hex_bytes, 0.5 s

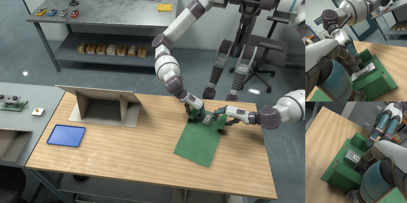R 224 1016 767, 8 100 -4, 89 -9 -45, 39, tips 22 28 153, 30 87 155, 6 88 155. L 366 981 696, -35 92 18, 82 40 -42, 48, tips 22 -24 153, 30 -93 155, 6 -93 154. Base. Camera 1042, -2 76 65, 100 3 0

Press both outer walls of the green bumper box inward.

8017687D5800800800D307F97EA7FE8008008008008008008018FD787800800800B4F7F381D808800800800800800800800800800
